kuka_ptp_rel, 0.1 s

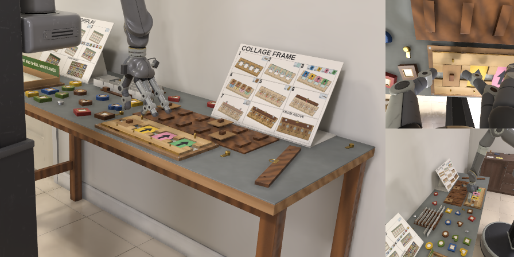R joints -12 52 -13 117 40 18 57, 505 0 66, 0 0 -100, -19 -98 0, 58, tips 0 -42 176, 30 125 157, 0 40 178, -30 124 157. Torso joints 923. Base. Camera -802 -980 539, 82 47 -32, 51 -86 6

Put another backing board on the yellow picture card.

PTP_REL {A1 -1.28, A2 2.00, A3 -2.02, A4 -4.77, A5 -2.06, A6 4.11, A7 1.19}
GRIP(59.0)
